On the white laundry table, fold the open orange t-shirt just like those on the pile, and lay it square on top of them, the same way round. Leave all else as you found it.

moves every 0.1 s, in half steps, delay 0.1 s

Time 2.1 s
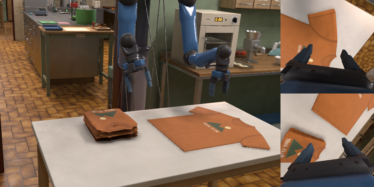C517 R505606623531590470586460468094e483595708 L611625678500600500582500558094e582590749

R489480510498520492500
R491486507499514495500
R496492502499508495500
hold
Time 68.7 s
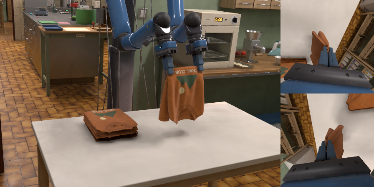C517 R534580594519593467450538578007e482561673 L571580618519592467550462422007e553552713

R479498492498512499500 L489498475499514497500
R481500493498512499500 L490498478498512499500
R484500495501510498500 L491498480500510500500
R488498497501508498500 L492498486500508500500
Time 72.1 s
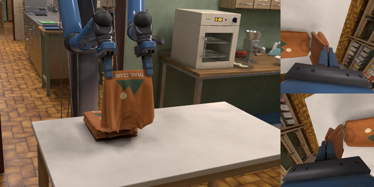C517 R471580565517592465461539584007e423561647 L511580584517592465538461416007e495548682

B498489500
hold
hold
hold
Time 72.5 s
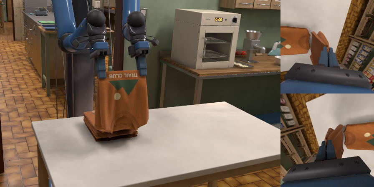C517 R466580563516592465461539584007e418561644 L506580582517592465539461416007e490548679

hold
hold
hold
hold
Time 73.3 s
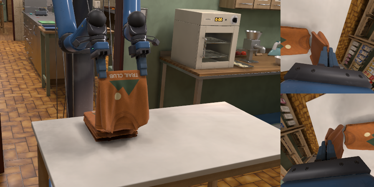C517 R466580563516592465461539584007e418561644 L506580582517592465539461416007e491548679

hold
hold
hold
hold
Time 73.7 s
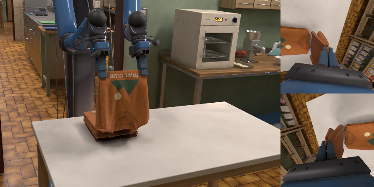C517 R466580563516592465461539584007e418561645 L506580582517592464539461417007e491548680

R504504498 L503504499
R506508494 L505510496
R508514491500498500500 L507514492500498500500
R509518489 L508518491
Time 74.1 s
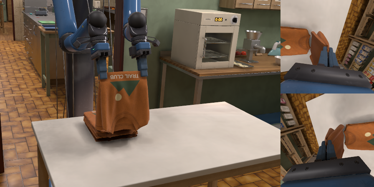C517 R467581563516592465461539584007e418561644 L507581582517592465539461416007e491547679

R509522489 L510522492
R511524490500498500500 L510524492500498500500
R509524493 L508524495
R505522496 L504522498
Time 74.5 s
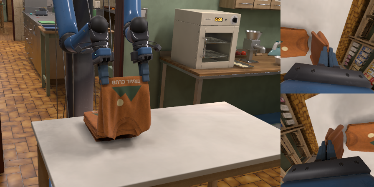C517 R469586560516592465460538583007e419561643 L509586579517592465540461417007e492546678

R502520501 L501518503498500499500
R499514506498500499500 L499514506
R494512515 L493512512
R490510520498500499500 L490510520498500499500
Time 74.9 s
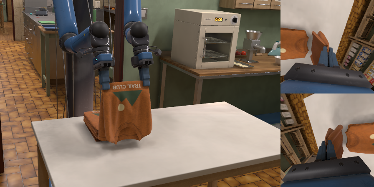C517 R470591560517592465459539583007e418561645 L509591580518592465540461417007e492547679

R486508527497500498500 L486508527497500498500
R486506531497500498500 L483508532497500498500
R484506535497500498500 L484508535497500498500
R484508535497500498500 L486508536497500498500
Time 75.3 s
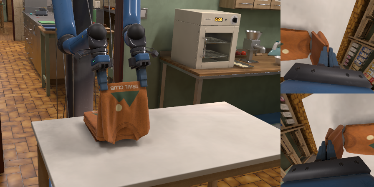C517 R467593566518591463459541582007e415564651 L507593585519591463540459418007e490552685

R485510533497500498500 L485510533497500498500
R487510530497500498500 L485510529497500498500
R486512527497500498500 L487510525
R487512525497500498500 L489512526498500499500
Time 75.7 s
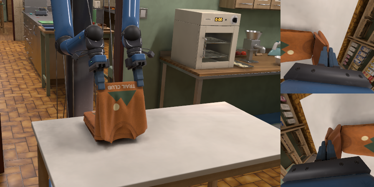C517 R464595573519590461460544581007e410567659 L503595592520590460539456420007e488557694

R488510523497500498500 L487512525497500498500
R487512525497500498500 L487514525497500498500
R487512525497500498500 L487512525497500498500
R489514526497500498500 L488512523494500499500
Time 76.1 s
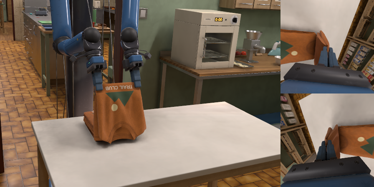C517 R461598578521589458461546579007e405568666 L501598598521589459539454420007e487561700

R490514524497500498500 L490514524494502499500
R488514523497500498500 L489514526497502498500
R488514523495500497500 L488514523497500498500
R489514522495500497500 L488514521497500498500
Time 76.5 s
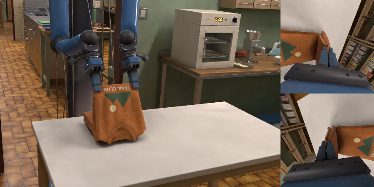C517 R459601584522587456461549578007e401569672 L498601603522587455538450422007e486564708

R489512519 L491512518497500498500
R491508515497502498500 L494510515497500498500
R496506511 L495508513
R498506508498500499500 L496504507498500499500
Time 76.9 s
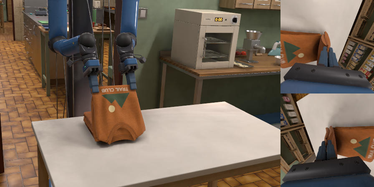C517 R456603588523585453462552577007e396569678 L496604607523585453537448423007e485566714

L498502503
hold
hold
L500500500
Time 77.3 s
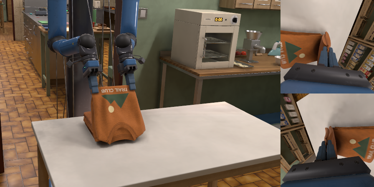C517 R456604589523585453463553576007e395569680 L495604608523585453537447424007e485566715

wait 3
R498502503 L498502503498500499500
R496504507 L497504505
R496506511498500499500 L497506510498500499500
R495510513496500500500 L495508513497500498500
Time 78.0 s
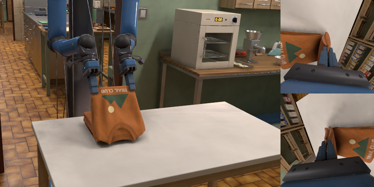C517 R456605589523585453463553576007e395569680 L495605609524585452537447424007e485566716

R494512515496500500500 L493512516
R491514518497500498500 L491516518497500498500
R491516518495500497500 L491516518494500499500
R490518520495500497500 L490518520494500499500
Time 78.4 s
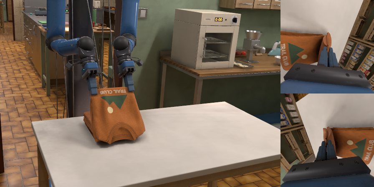C517 R454608593524583450463555575007e391568684 L494608612525583450537444425007e485567720

R490518520495500497500 L490518520497500498500
R489518522 L492520521497500498500
R489520522497500498500 L490518520495500497500
R490520520495500497500 L490520520495500497500
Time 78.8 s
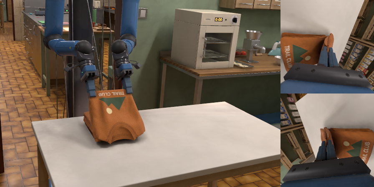C517 R452612597526581448464558573007e387567690 L492612616526581447536441427007e485568726

R490520520495500497500 L490518520495502497500
R491518518495500497500 L490520520497502498500
R491518518495500497500 L491518518494500499500
R492520521495500497500 L492520521494500499500
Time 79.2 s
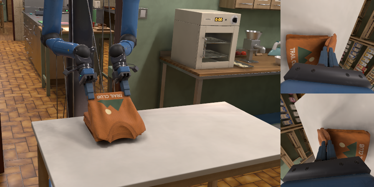C517 R450616601527579445465562571007e382566694 L490616621527579445534438429007e485569732

R492520521 L490520520495500497500
R491520518497500498500 L491520518495500497500
R491520518495500497500 L493520516495500497500
R491520518494500499500 L491522518497500498500
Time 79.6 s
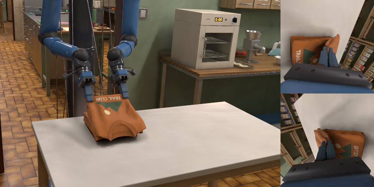C517 R448621605529577442466564569007e378564697 L488621625529576441533435432007e486569737

R491522518494500499500 L491522518497500498500
R491520518495500497500 L491520518495500497500
R491520518495500497500 L490520520494500499500
R491520518495500497500 L491520518494500499500
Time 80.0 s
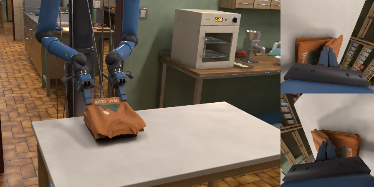C517 R446626610530574439467568566007e374562700 L486626629530573439532432434007e487569741

R491522518495500497500 L491520518
R491520518 L491522518497500498500
R491520518497500498500 L491522518495500497500
R490520520495500497500 L491518518
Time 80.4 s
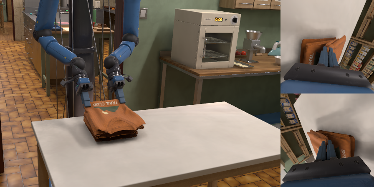C517 R445630613531571437468570564007e370561700 L484630633531571437531429437007e488569744

R490518520 L492518521497500498500
R491516518497500498500 L491516518497500498500
R494514515497500498500 L494514515497500498500
R495512513 L495512513
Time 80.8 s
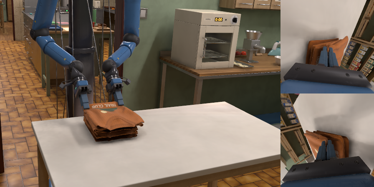C517 R443635618532568435470573561007e366560700 L482635637533568435530427439007e489569746

R495508509498500499500 L495510509498500499500
R496506507 L496506507
R497504505
hold
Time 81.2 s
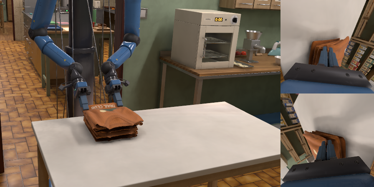C517 R442636619533567433470574560007e365559699 L481636639533567433529426440007e490569747

hold
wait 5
R500500500500500500505 L500500500500500500505
R500498500500500500512 L501498498500500500512
R501494498 L501494498
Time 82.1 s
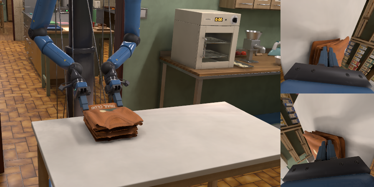C517 R442637620533567433470574560007e364559699 L481637639533567433529426440007e490569747

R499492497500500500514 L500492500500500500516
R495496501 L500494504
R491494504 L503494511
R484490507502500501500 L508492519502502501500
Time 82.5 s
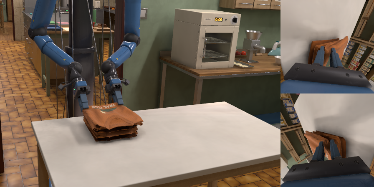C517 R441635620533567433470574560023e364559700 L481635639533567433530426440023e490569748

R476488509503500502500 L511490525503500502500
R467488508505500503500 L513486529505500503500
R465486507507500504503 L516486533507500504503
R466482506510500506500 L518482532509500505500
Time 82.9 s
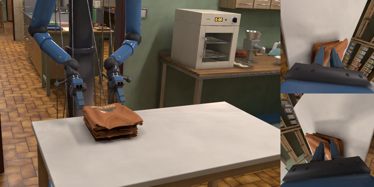C517 R435633621532570436469572563023e363556706 L484633645532570436531428438023e492568753

R468476502512500507507 L519476527513500505507
R473470498514500508500 L518470520515500506500
R482466494515500506510 L514466511515500506503
R494470487513500505500 L514472497515500506500
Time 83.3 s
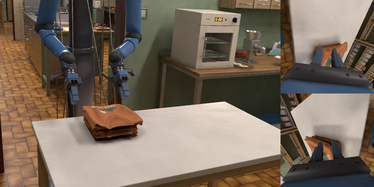C517 R429627622528577443466563569033e368554716 L488627651528577443534436431033e492566760

R502476480513500505506 L513476482513500505506
R508474470516500507500 L515474471516500507500
R513468463522502511506 L517466464520500510506
R515464460523502512500 L522464459522500511500
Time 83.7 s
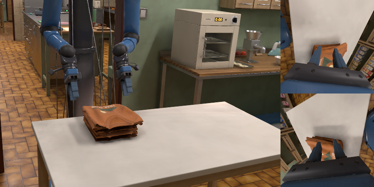C517 R429621617523585452463553576044e376557715 L491621647523585452537447424045e489567755

R516462458523500512506 L522462459523502512506
R515462460523500512500 L521462461524502510500
R514462462523502512506 L521460461524500510506
R514460462523502512500 L521460461523500512500
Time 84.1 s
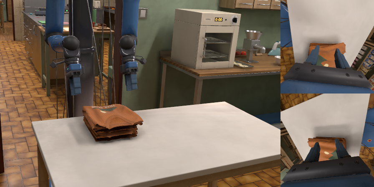C517 R433612608516594468459535584056e386565700 L496612638515593468540464415057e486569738

R514462462523502512503 L522462464522500511503
R510470468518502509500 L517470471518500509500
R508478479513500505500 L511478478513502505500
R503488490507500504500 L506488490
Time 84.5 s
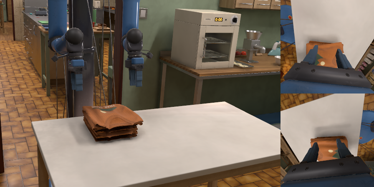C517 R435605600508598482459519589060e395569681 L500605630508598482541481411060e488567720

R500496500 L500494500502500501500
hold
L499498502
R501500498 L501502498500500500497
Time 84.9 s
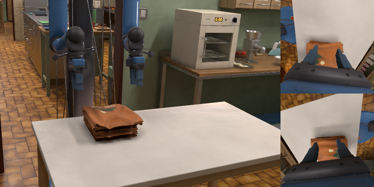C517 R435604600507599484458517589060e397569678 L500604630507598484541483411060e488566716

R503508490502500501500 L507508492500500500497
R507516481502500501497 L513516487502500501500
R512528472502500501500 L520526482504500500497
R514536464503500502495 L526534476504500500493
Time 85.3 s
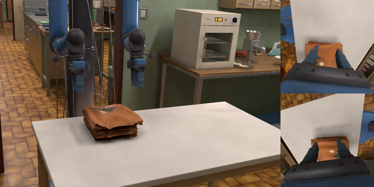C517 R437607597507599485458516589060e398569676 L502607628507599485541484410054e489566715

R516544461506500501500 L525538473503500502500
R517546459504500500500 L524542472503500502495
R517548464503500502500 L524544472503500502500
R515550467503500502495 L520546475503500502496
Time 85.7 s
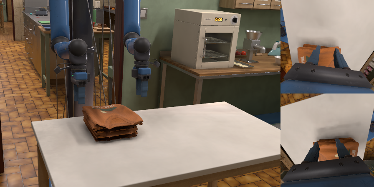C517 R440617588505599489458512590055e402569667 L508616622505599489541488410045e491564708

R516552470503500502500 L519546476503500502500
R514552473503500502500 L518546478503500502500
R514554476503500502500 L514548480503500502500
R513556478503500502500 L511550481
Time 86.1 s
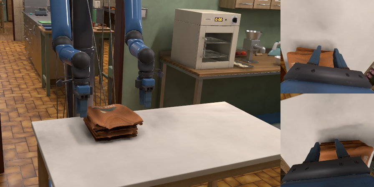C517 R444629582503600493458508590050e406567659 L512627617503600492542492409041e494560700

R511554481 L507550481503500499500
R509550485502500501500 L505546484504500500500
R506540490 L503536488
R506528494502500501500 L502524492
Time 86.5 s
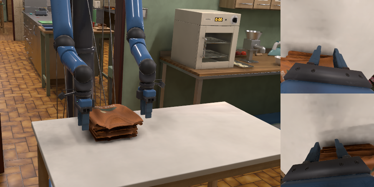C517 R446641578502600495458505590050e410565652 L513638613503600495542494409041e496556691

R503512499 L499510497
R500502500
hold
hold
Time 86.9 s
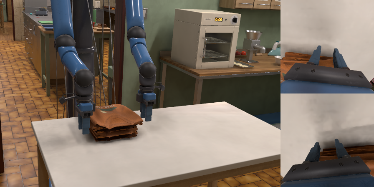C517 R446644577502600496458505590050e411564649 L513640612503600495542494409041e496554689

R503498502 L495500497
R509500505 L490502494
R511500504 L488504493
R510500503 L487506495
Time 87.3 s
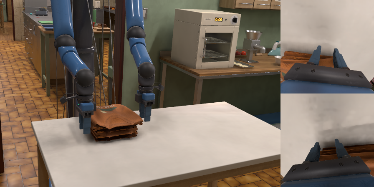C517 R448644578502600496458505591050e412564649 L512640611503600495542494409041e496553688

R509498505 L484508495
R509496505 L484510495
R509494505 L485508494
R510494503 L485508494
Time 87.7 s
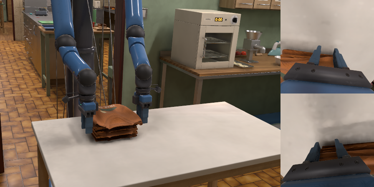C517 R450643579502600496458505591050e412564650 L509642610503600495542494409041e495552686

R507492504 L487506495
R507490504 L489502496502500501497
R507490504 L491500495
R509490505 L491500495
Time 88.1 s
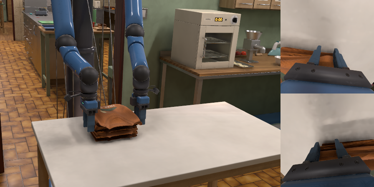C517 R452641580502600495458505590050e412564650 L506643609503600496542495409041e494550683

R509490505 L492502498500500500496
R509492505 L492500498500500500509
R509492505 L494500499499500502500
R509494505501500498500
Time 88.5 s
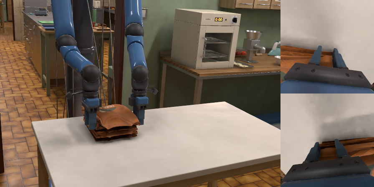C517 R453639580501600495458505591050e413564651 L505644608503600496542495409037e494549681

L496500500
hold
R500500500
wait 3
R492500498 L507500504
